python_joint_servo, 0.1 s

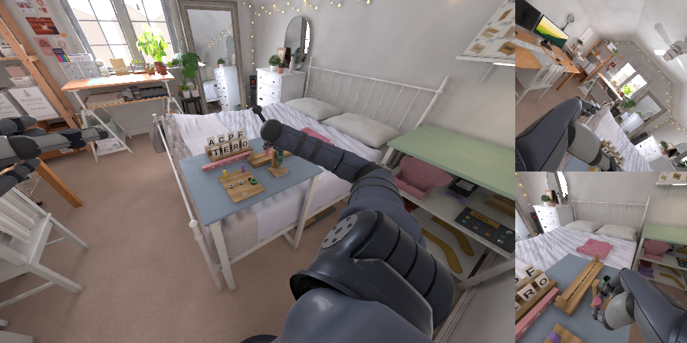R joints 21 71 -11 109 28 -95 123, 522 -557 195, 57 -7 -82, -13 -99 -1, 5, tips 15 32 124, 16 60 125, 7 45 63, -10 42 56, -22 41 51. L joints 83 16 -48 141 27 -106 148, 421 -32 490, 48 -87 -11, -88 -48 3, 96, tips 15 12 123, 21 -106 124, 4 -106 125, -13 -107 122, -28 -104 102. Torso joints 703. Camera 109 -62 585, 54 -56 -64, -72 -69 0
right.servo_j([0.367, 1.245, -0.196, 1.907, 0.491, -1.650, 2.150])
right.gripper.move(0.005)
right.move_thumb(0.015, 0.032, 0.124)
right.move_index(0.016, 0.060, 0.125)
right.move_middle(0.007, 0.045, 0.063)
right.move_ring(-0.010, 0.042, 0.056)
right.move_little(-0.022, 0.041, 0.051)
left.servo_j([1.444, 0.283, -0.832, 2.452, 0.463, -1.857, 2.584])
left.gripper.move(0.096)
left.move_thumb(0.015, 0.012, 0.123)
left.move_index(0.021, -0.106, 0.124)
left.move_middle(0.004, -0.106, 0.125)
left.move_ring(-0.013, -0.107, 0.122)
left.move_little(-0.028, -0.104, 0.102)
torso.move(0.703)

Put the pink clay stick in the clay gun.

right.servo_j([0.368, 1.306, -0.147, 1.817, 0.534, -1.617, 2.103])
right.gripper.move(0.000)
right.move_thumb(0.016, 0.043, 0.121)
right.move_index(0.018, 0.049, 0.122)
right.move_middle(0.007, 0.045, 0.062)
right.move_ring(-0.010, 0.043, 0.056)
right.move_little(-0.021, 0.042, 0.051)
left.servo_j([1.443, 0.283, -0.833, 2.453, 0.461, -1.857, 2.584])
